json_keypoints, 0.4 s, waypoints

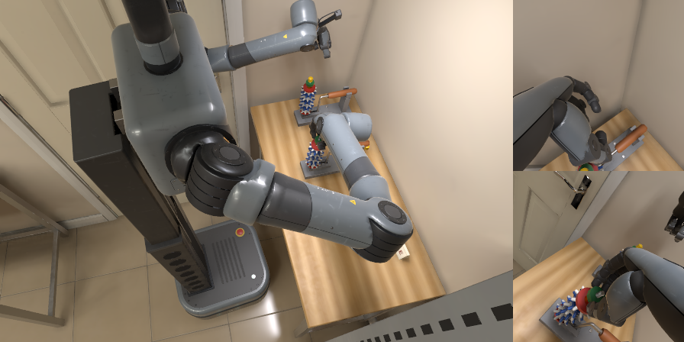R 437 47 212, 0 2 -100, -7 100 2, 22, tips 16 29 123, 25 67 124, 6 66 124, -14 42 57. L 566 316 299, 35 -35 -87, -33 -91 23, 17, tips 17 -23 108, 26 -69 109, 6 -44 75, -13 -40 66. Base. Camera 72 -495 1129, 13 47 -87, 95 -30 -2
{"right": {"points": [436.9, 44.8, 332.3, 438.8, 26.6, 211.9, 435.8, 68.0, 212.7], "thumb": [16.2, 28.5, 123.3], "index": [25.3, 66.9, 124.3], "middle": [5.6, 66.1, 124.0], "ring": [-13.5, 42.3, 56.5]}, "left": {"points": [523.7, 357.6, 403.4, 559.9, 299.1, 303.4, 572.0, 332.5, 294.9], "thumb": [17.5, -23.3, 107.6], "index": [26.0, -68.9, 108.8], "middle": [5.6, -43.8, 75.0], "ring": [-13.1, -40.1, 66.2]}, "base": [0.0, 0.0, 0.000]}

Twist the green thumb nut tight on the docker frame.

{"right": {"points": [434.7, 44.0, 333.0, 427.1, 37.0, 212.7, 441.8, 59.1, 213.4], "thumb": [18.2, 40.9, 120.3], "index": [24.4, 60.2, 122.5], "middle": [5.6, 60.0, 122.1], "ring": [-13.4, 42.7, 56.0]}, "left": {"points": [523.6, 356.3, 403.8, 559.9, 297.9, 303.7, 572.0, 331.4, 295.3], "thumb": [17.3, -23.0, 107.6], "index": [26.5, -69.0, 108.8], "middle": [5.6, -43.8, 75.1], "ring": [-13.3, -40.1, 66.3]}}
